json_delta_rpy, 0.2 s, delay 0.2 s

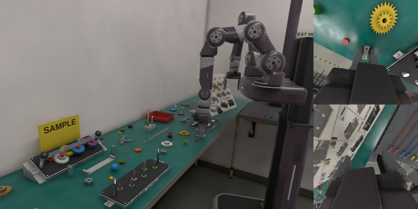R 160 -422 176, 0 0 -100, -97 -25 0, 94. L 344 190 14, 0 0 -100, 12 -99 0, 24. Base. Camera 322 1341 450, 22 -94 -24, -97 -24 4

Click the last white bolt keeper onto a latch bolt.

{"left": {"position": {"x": -0.3, "y": -0.1, "z": 0.4}, "rotation": {"roll": 0.1, "pitch": 0.1, "yaw": 0.0}, "grip": 0.15}}
